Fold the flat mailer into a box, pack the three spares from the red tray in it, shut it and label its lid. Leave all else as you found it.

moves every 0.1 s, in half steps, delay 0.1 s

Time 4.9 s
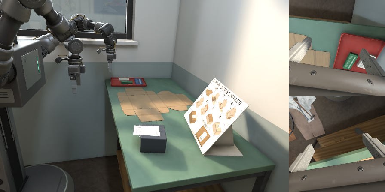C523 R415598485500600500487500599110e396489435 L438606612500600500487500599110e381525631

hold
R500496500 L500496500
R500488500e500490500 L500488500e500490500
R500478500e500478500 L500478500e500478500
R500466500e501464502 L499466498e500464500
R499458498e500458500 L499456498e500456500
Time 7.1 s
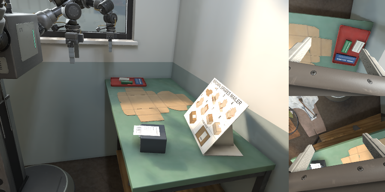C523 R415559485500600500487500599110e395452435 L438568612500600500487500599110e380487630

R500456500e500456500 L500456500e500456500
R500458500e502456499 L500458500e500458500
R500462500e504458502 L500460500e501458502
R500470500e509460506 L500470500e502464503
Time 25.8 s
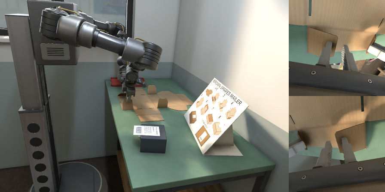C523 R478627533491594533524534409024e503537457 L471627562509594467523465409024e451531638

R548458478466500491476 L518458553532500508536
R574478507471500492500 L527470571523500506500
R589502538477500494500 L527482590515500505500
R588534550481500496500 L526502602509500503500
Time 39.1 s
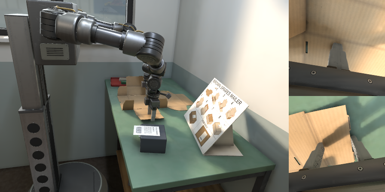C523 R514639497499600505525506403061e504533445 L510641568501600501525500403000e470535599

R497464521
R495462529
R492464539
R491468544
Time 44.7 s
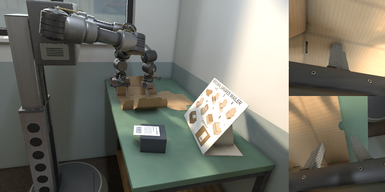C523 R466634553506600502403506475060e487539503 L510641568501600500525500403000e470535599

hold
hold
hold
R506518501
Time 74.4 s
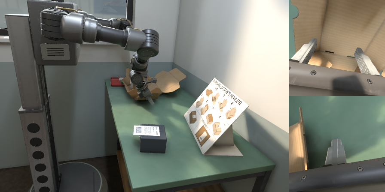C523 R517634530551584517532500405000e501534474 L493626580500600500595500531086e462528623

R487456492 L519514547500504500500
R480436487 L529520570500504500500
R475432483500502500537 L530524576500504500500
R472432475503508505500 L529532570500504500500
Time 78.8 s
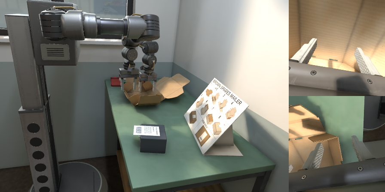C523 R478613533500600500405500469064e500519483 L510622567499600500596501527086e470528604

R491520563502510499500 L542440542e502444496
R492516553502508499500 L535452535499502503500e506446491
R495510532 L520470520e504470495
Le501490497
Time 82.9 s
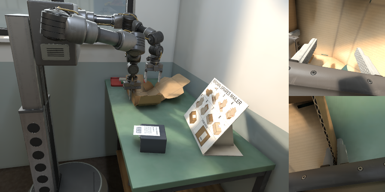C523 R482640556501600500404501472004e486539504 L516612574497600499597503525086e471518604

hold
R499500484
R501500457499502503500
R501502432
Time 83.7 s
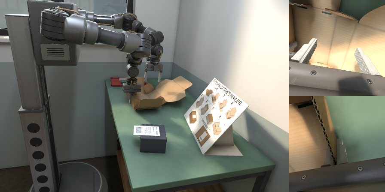C523 R483640541501600500404501474003e494539491 L516612573497600499597503525086e471518603

R502502422 L494506473
R502502430 L495510467498500501500
R502502437 L495516467
R501504457499504503500 L495520477
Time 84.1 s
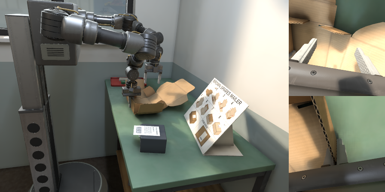C523 R483640526501600500404501474003e500538477 L515613568497600499597504525086e472519600

R500508478 L495524489
R498512494 L497526495
R499516498 L497526499
R499518498 L499518498
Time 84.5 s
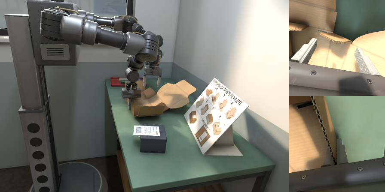C523 R484640521501600500403501475003e501538472 L514618565496600499597504525086e472523598

L502510499
hold
L503502501
hold
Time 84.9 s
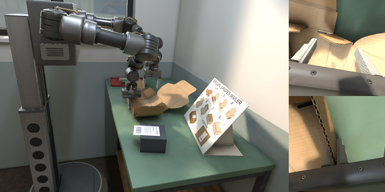C523 R484640521501600500403501475003e501538472 L514620565497600499597504525086e472525598

hold
hold
L504500499
hold
L504502499
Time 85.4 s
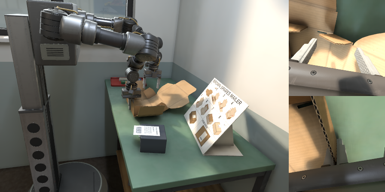C523 R484640521501600500403501475003e501538472 L514620565497600499597504525086e472525598

hold
hold
hold
L500516500
L497530502500500500504
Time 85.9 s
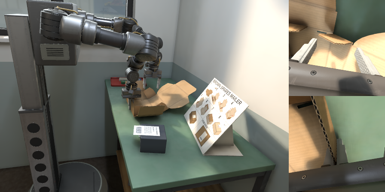C523 R484640521501600500403501475003e501538472 L514620565497600499597504525086e472525598

L494538502502500499500
L496534501501500497504
L489520498500500500500
L483502496499500503500
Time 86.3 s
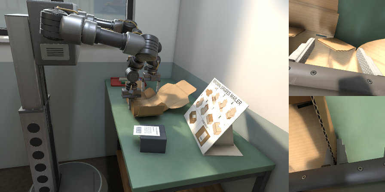C523 R484640521501600500403501475003e501538472 L512627565497600499597503525094e472529598

L476488492501500504500
L472480490499500506500
L467480490499500506500
L466484491499500506500
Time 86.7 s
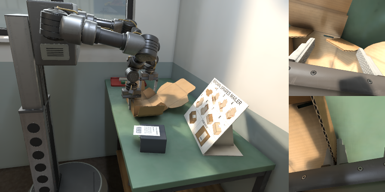C523 R484640521501600500403501475003e501538472 L508624563495600499597505525095e471528600

L463490491499500506500
L462494489
L462500489e495496515
L464504488500500500500e494498516
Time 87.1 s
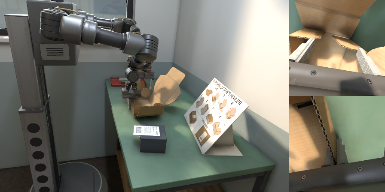C523 R484640521501600500403501475003e501538472 L499621561493600498596507526095e470526605

L465510490501500497500e494502516
L467514490501500494495
L477516494501500494500
L486516493501500494500
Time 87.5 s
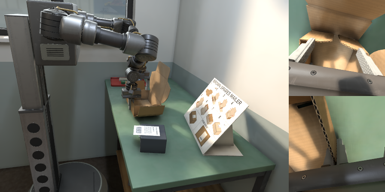C523 R484640521501600500403501475003e501538472 L493623560497600499597503526093e469526607

L491514494501500497500
L495512492500500500500
L496512491
L497512488499500503497
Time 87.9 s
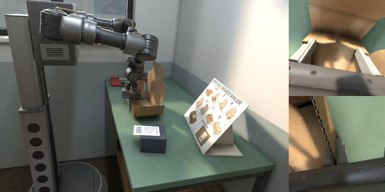C523 R484640521501600500403501475003e501538472 L492624559500600500597500526089e469527608

L495516489
L497518492498500501494
L499518496
L506518498
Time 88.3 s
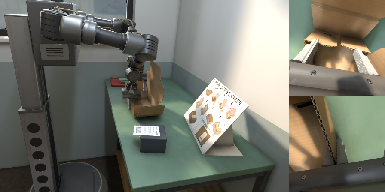C523 R484640521500600500403500475003e501538472 L491624558499600500597501525080e469528607

hold
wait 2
R499518498500502500515
hold
hold
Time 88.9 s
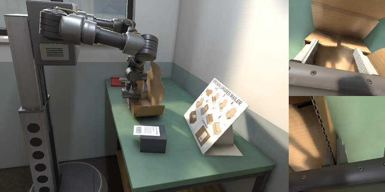C523 R484640521501600500403501475003e501539472 L491624558499600500597501525080e469528607

hold
hold
hold
hold
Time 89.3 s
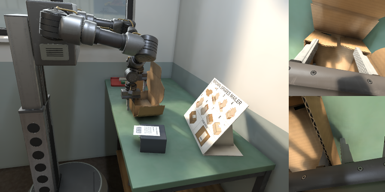C523 R482641520500600500403500475017e501539472 L491624558499600500597501525080e469528607

hold
hold
L504518499
R509494503e502486506
R509462503
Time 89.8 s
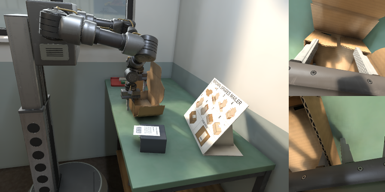C523 R482641520500600500403500475017e501539472 L491624558499600500597501525080e469528607

R509426503
R506402501498498501500
R514400489500488500503
R527408468502470499500
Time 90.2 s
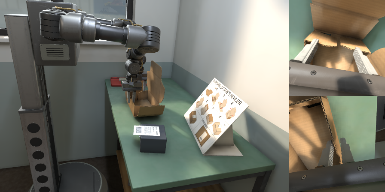C523 R484625520501600500403501474018e503529471 L492624558499600500597501525080e469528607

R543424446504452495500e513422427
R556442428503440493500
R561460418502434492500
R563472414502432489500
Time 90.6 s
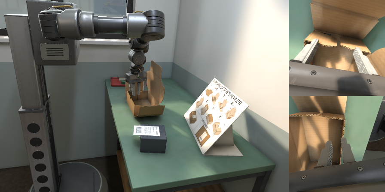C523 R492611509504600503418505444021e505514458 L492624558499600500597501525080e469528607

R565480413502430489500
R567490411500430488500
R567496409498430487500e479486394
R565500410498432487500e474490398
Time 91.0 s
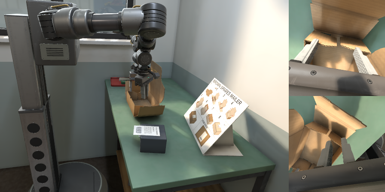C523 R506607489511599508459511409021e503508430 L492624558499600500597501525080e469528607

R562510412497430485500e470498398
R555526416496428483500
R538544430495432484500
R519558449496442486500
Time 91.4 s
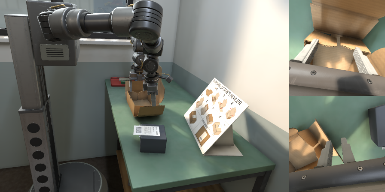C523 R515610473516598512501512401021e498509416 L492624558499600500597501525080e469528607

R508552471496460491500
R502528489497480495500
R504508499
hold
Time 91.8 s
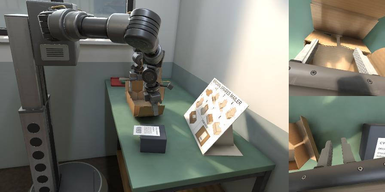C523 R517617468518597513525508404021e495515409 L492624558499600500597501525080e469528607

hold
R503502501
hold
R504502502
R507504503
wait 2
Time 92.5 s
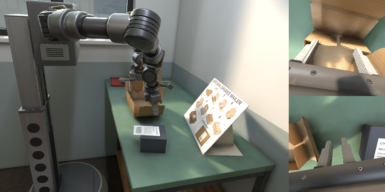C523 R517618468518597513525508404021e496515409 L492624558499600500597501525080e469528607

hold
R498520516
R496538531
R492548543
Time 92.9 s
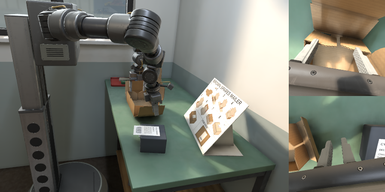C523 R517619469518597513525508404021e496516410 L492624558499600500597500525080e469528607

R493542545
R491532541503500501500
R492520539506500501500
R492508536508500502500
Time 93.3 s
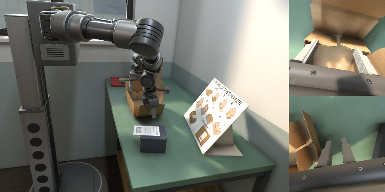C523 R515627478518597514525509404021e500522418 L492624558500600500597500525080e469528607

R493502533508500502500
R495496529509500503500
R496494524509500503503
R499492520512500504500
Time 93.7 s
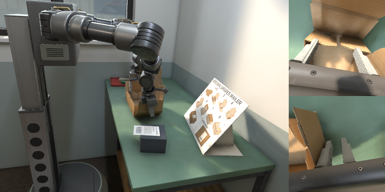C523 R513627484517597519525515404021e500524420 L492624558500600500597500525080e469528607

R499490520514500503509
R499490520517500504500
R498492518518500505500
R499494510512500504500
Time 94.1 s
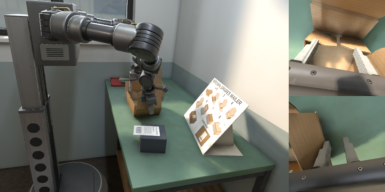C523 R512625488515595528525524406029e499525417 L492624558500600500597500525080e469528607

hold
R504500502
hold
hold
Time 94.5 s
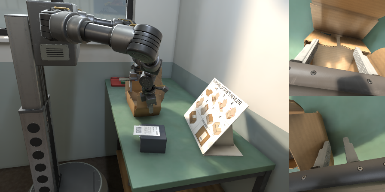C523 R511624489513593533524529408029e498526414 L492624558500600500597500525080e469528607

hold
R503498505507500503508
R502492511515500505518
R498486523518500505500
R492484536517500504500
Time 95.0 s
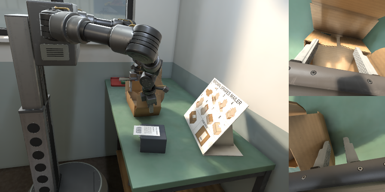C523 R512623491512591539524535409043e496527411 L492624558500600500597500525079e469528607

R490488547515500505500
R489492553515500505500
R489498550
R491504549
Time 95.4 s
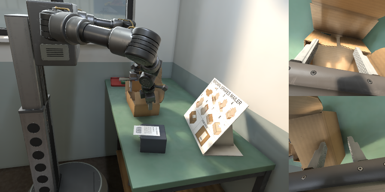C523 R509620499509587548523545414047e497529413 L492624558500600500597500525079e469528607

R491512544501500497500e516508542
R495518539497504492500
R501520528487506484500
R508520516479506478500
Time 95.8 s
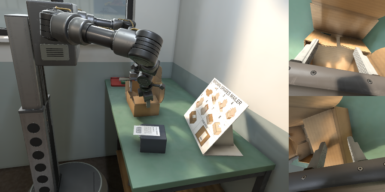C523 R507622507513587547523543413047e500531422 L492624557500600500597500525080e469528607

R513520508472506475500
R515520505470506476500
R515520505470504476500
R516520502469504477500
